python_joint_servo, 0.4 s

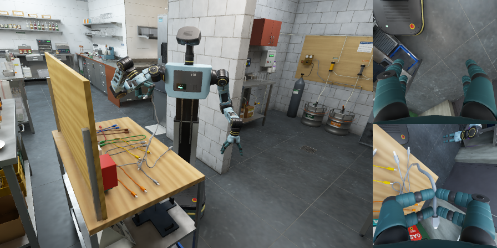R joints 42 54 -12 117 104 -99 -30, 420 -192 1226, 10 63 -77, 12 76 64, 0, tips 19 -7 108, 19 8 108, -19 9 109, -19 -9 108. L joints -29 14 14 121 18 -95 -94, 272 340 834, 0 0 -100, 0 100 0, 112, tips 19 66 131, 19 -66 131, -19 -66 131, -19 66 131. Torso joints 814. Base. Camera 1507 61 1540, -92 -3 -39, -6 100 5
right.servo_j([0.728, 0.949, -0.204, 2.041, 1.809, -1.730, -0.521])
right.gripper.move(0.000)
right.move_thumb(0.019, -0.007, 0.108)
right.move_index(0.019, 0.008, 0.108)
right.move_middle(-0.019, 0.009, 0.109)
right.move_ring(-0.019, -0.009, 0.108)
left.servo_j([-0.501, 0.243, 0.237, 2.112, 0.323, -1.653, -1.642])
left.gripper.move(0.112)
left.move_thumb(0.019, 0.066, 0.131)
left.move_index(0.019, -0.066, 0.131)
left.move_middle(-0.019, -0.066, 0.131)
left.move_ring(-0.019, 0.066, 0.131)
torso.move(0.814)
base.move(0.000, 0.000, 0.000)

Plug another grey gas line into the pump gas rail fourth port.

right.servo_j([0.138, 1.108, 0.481, 2.093, 2.081, -1.873, -0.760])
right.move_thumb(0.019, 0.007, 0.095)
right.move_index(0.019, -0.012, 0.088)
right.move_middle(-0.019, -0.012, 0.088)
right.move_ring(-0.019, 0.011, 0.088)
left.servo_j([-0.500, 0.243, 0.236, 2.108, 0.322, -1.650, -1.643])
torso.move(0.815)
